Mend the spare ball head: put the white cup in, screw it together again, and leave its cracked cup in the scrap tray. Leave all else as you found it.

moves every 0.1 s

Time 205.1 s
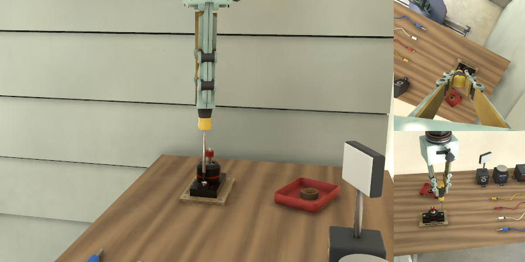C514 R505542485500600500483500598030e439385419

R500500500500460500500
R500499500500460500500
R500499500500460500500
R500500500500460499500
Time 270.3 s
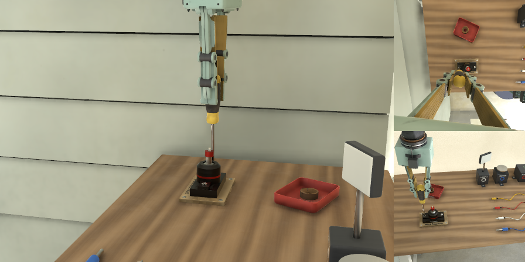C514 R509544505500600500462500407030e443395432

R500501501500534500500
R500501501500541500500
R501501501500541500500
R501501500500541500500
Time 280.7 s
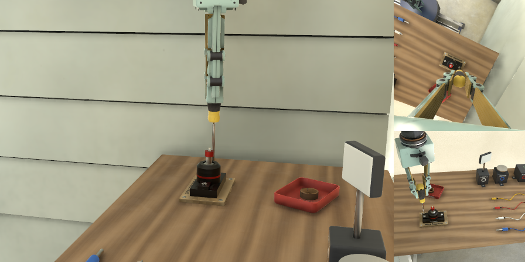C514 R510543506500600501494499600030e443395431

R500469499499504500500
R501462493500507500500
R503462486500508500500
R504472472500509501500
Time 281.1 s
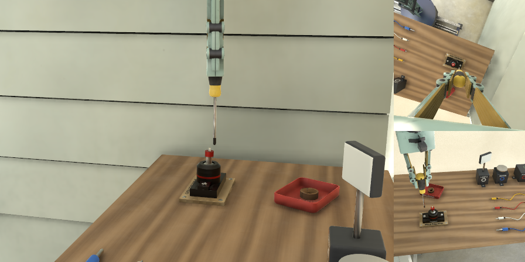C514 R510528503501600500503500600030e439388426

R506485461500510500500
R506498452499510499500
R504506448498510498500
R503514448498509497500
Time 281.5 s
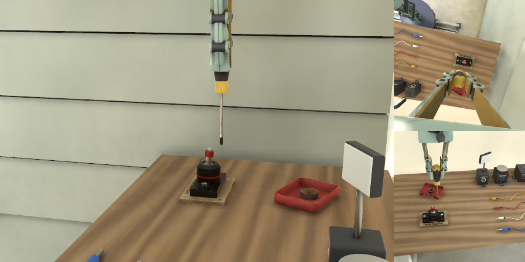C514 R513525486502600501516499599030e437380413

R501518449497509496500
R500521450497510495500
R500522452496510494500
R500523452496510494500
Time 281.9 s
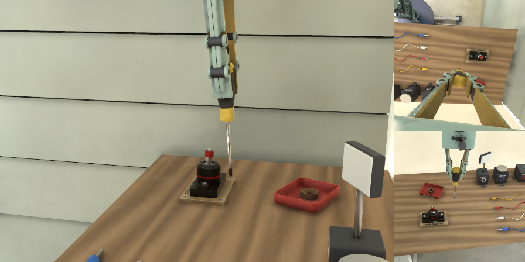C514 R513534462510600499532498595030e435375404

R500524455496509494500
R501527459496509495500
R501527464496508496500
R500526474496506497500
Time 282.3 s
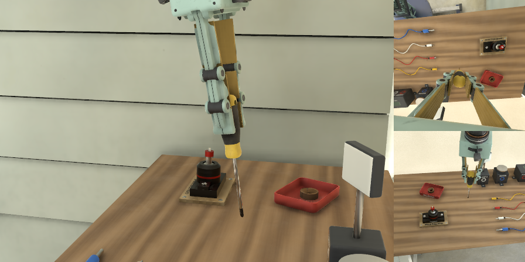C514 R514545444516598494544498590030e437375401

R500522485497504497500
R500515494
R500508498
R500503500
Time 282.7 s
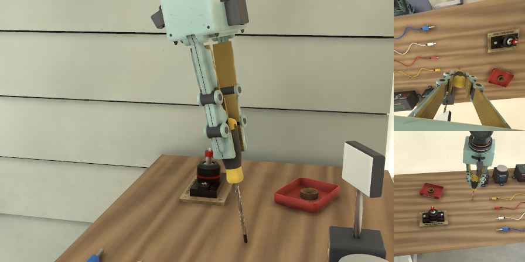C514 R514552439518598491547500588030e440377403

hold
hold
hold
R500501500500500500505
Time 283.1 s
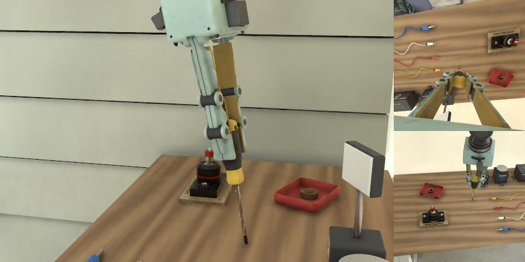C514 R514553439519598490547500588030e440377403

R499502500
R498502500
R497502501
R494503504500500501500
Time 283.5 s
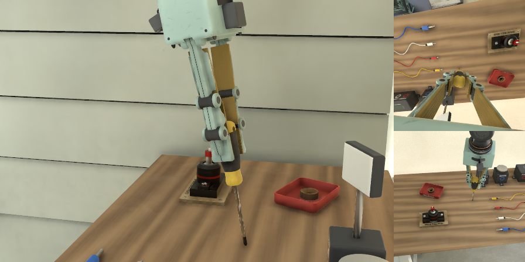C514 R513553439519598490547499588031e440377403

R490504506
R486506507501500503500
R484507508502500504500
R482510509502500504500
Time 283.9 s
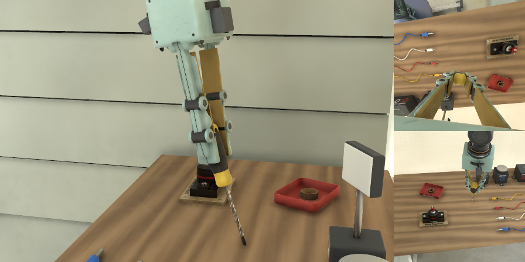C514 R508555442518598491547500588031e438377406

R481512510502500504500
R480515511502500505500
R480517511502500505500
R481520510503500505500
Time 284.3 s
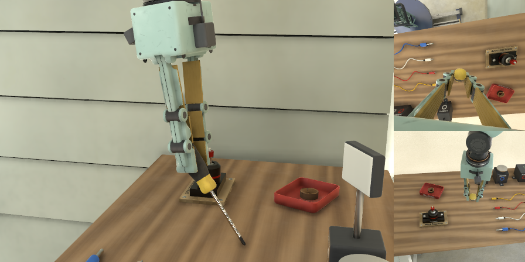C514 R499561448513599493547500588031e438379410

R482522509503500505500
R484523509503500505500
R485524509502501505500
R487525507502500504500
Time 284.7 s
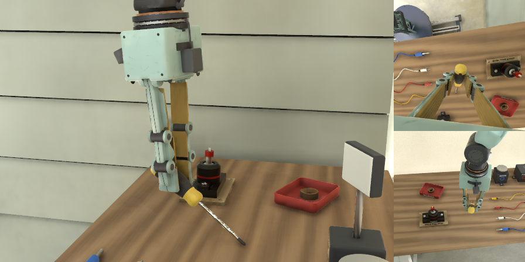C514 R492570451508600495548500588031e441384415

R489525506503500504500
R491525504503500504500
R493524503503500504500
R495522502502500504500
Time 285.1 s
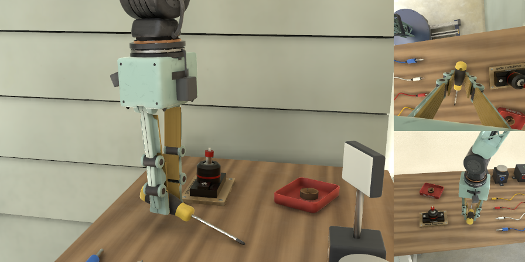C514 R488582453504600498547500588031e447390420

R496519501502500503500
R497517501502500503500
R499514500501500502519
R500508500
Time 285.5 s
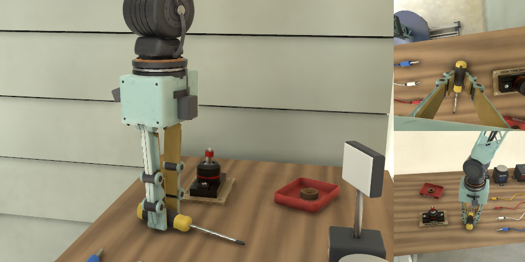C514 R487588453501600499547500588031e451395423

R499503500501500501500
hold
R500499500
hold
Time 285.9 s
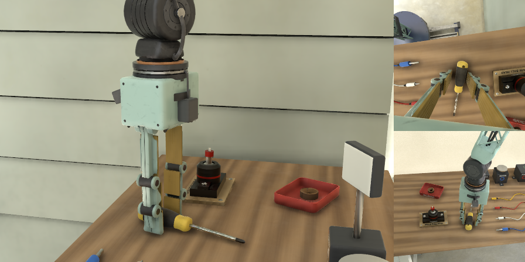C514 R487589453500600500547500588050e452396423

hold
hold
R500496500
R500490500
R500479500
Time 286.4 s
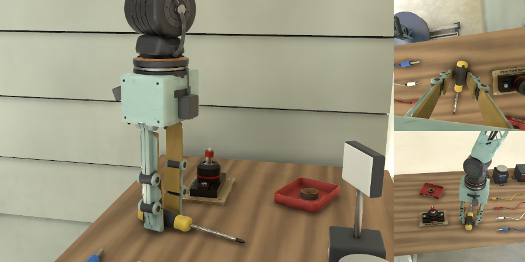C514 R487587453500600500547500588050e451394422

R500468501500500500530
R500456500
R500450500
R500451500
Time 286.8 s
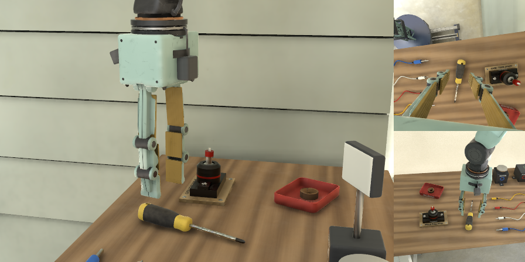C514 R487569453501600501547499588072e441383413

R500456500
R500467500
R500479500
R501491501
